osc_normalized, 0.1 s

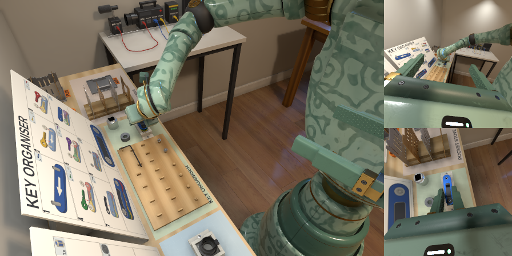R 451 -460 57, 1 -65 -76, -100 -2 0, 19. L 341 18 354, 21 -97 -7, -97 -20 -12, 110. Base. Camera 613 134 577, -37 -63 -69, -87 50 1

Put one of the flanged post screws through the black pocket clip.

[-0.013, 0.040, 0.021, 0.083, 0.005, 0.159, 0.60, 0.000, 0.000, 0.000, 0.000, 0.000, 0.000, -1.00, 0.000, 0.000, 0.000]
